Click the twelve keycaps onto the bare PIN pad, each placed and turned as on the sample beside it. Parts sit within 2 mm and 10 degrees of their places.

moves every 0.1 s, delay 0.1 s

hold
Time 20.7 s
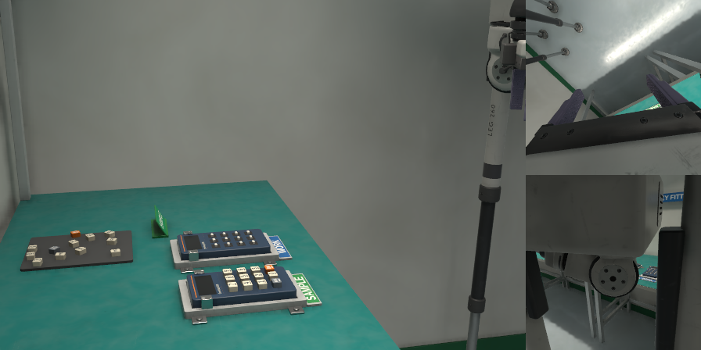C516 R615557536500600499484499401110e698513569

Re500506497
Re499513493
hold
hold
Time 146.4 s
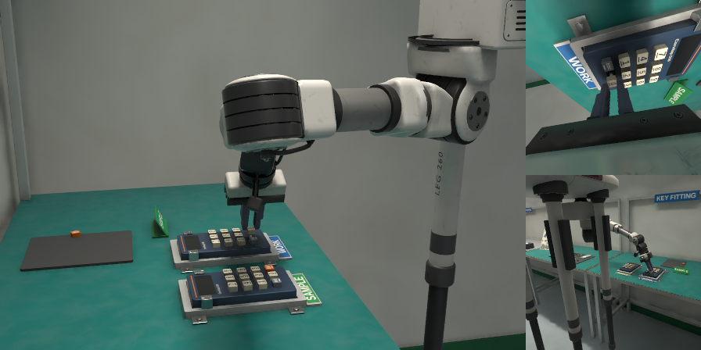C516 R492618561489589544402499478014e499540448

R500504500
R500504500
R500503500
R500503500
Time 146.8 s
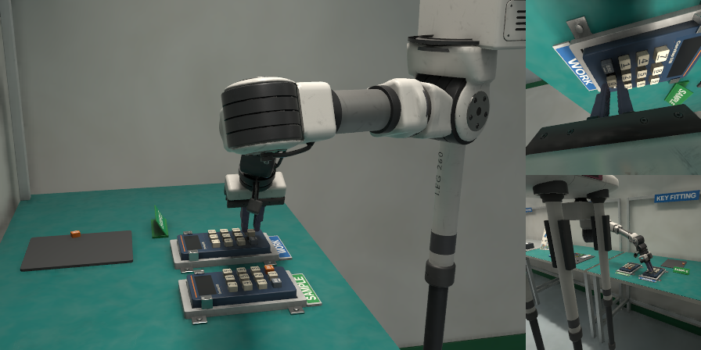C516 R492620561489589544402499478014e499541448

R500503500
R500503501
R500502501
hold
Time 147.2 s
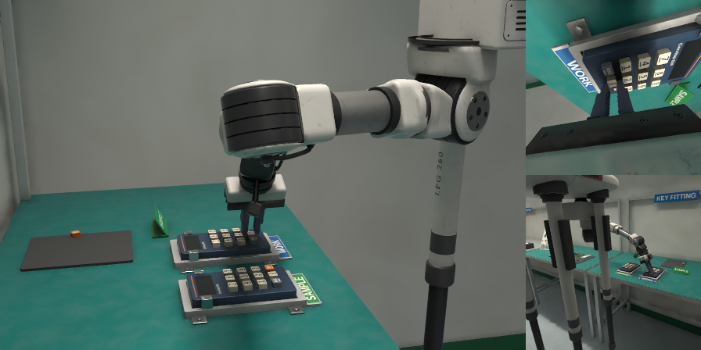C516 R492621561489589543402499478014e499542448

hold
R500501500
R501500500500500500510
R501500500500500500503
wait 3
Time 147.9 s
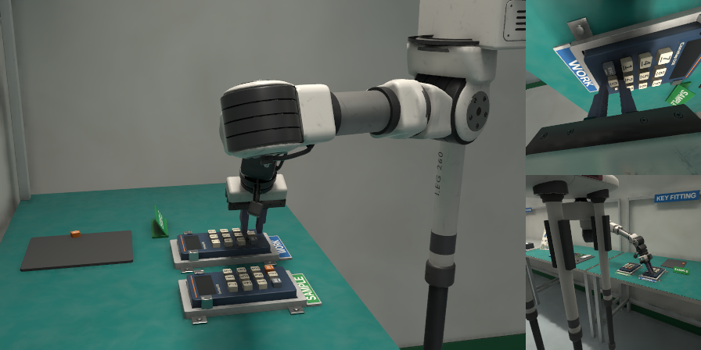C516 R492621561489589544402499478017e499542449

hold
hold
R500498501
R500496501
R499495501
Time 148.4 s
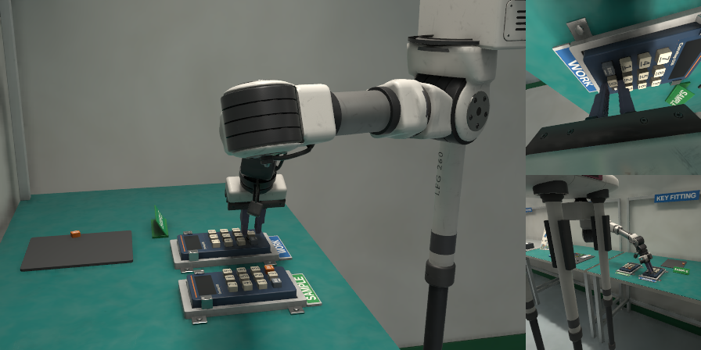C516 R492620561489589544402499478017e499542449

R499496500
hold
R500499500
R500500500500500500483
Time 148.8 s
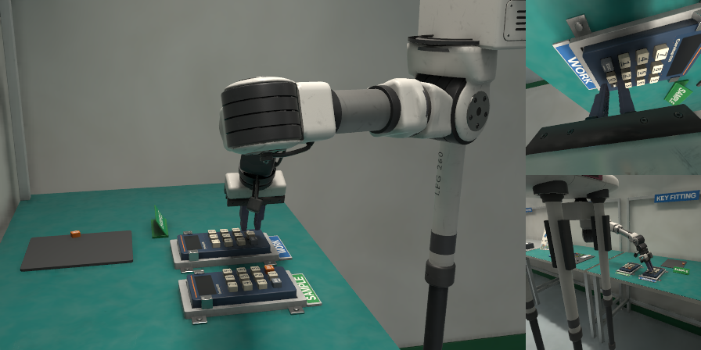C516 R492619561489589544402499478017e499541449

R500500500
hold
hold
hold
R500502500
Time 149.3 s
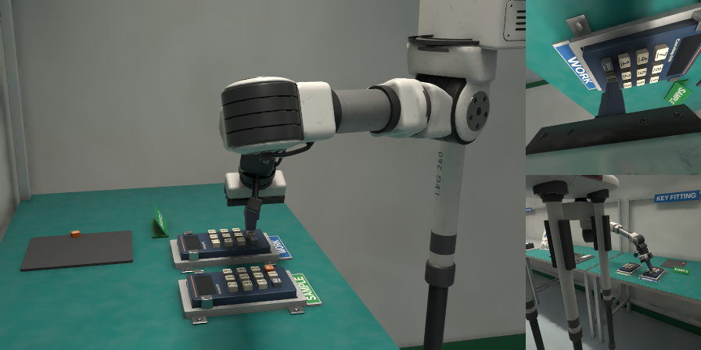C516 R492619561489589544402499478000e499541449

R500505501
R500507501
R499509500
R499511500e498503502
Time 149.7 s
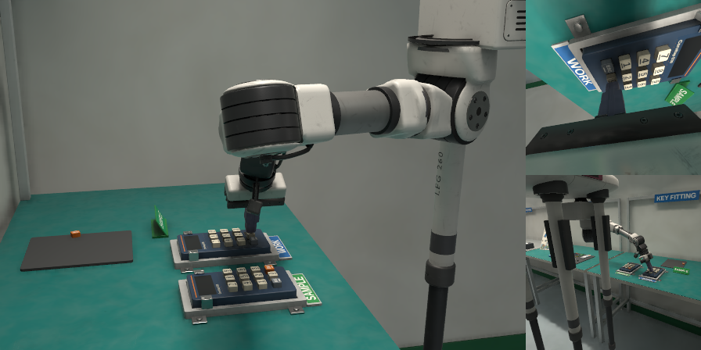C516 R492620561489589544402499478000e499542449

R499513500e497503504
R499513500e497504504
Re498508502
hold
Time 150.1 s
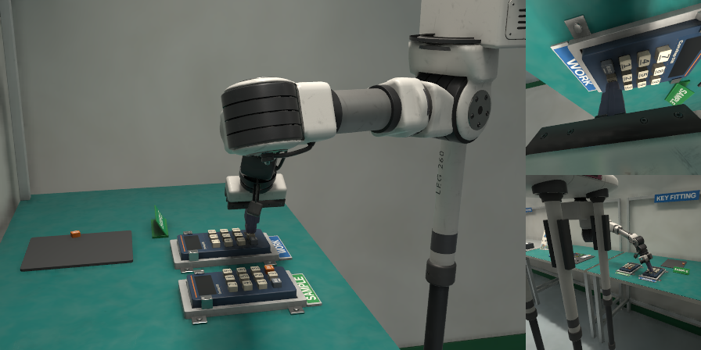C516 R492620561489589544402498478000e499542449

hold
R499506500
R499500500
R498493500
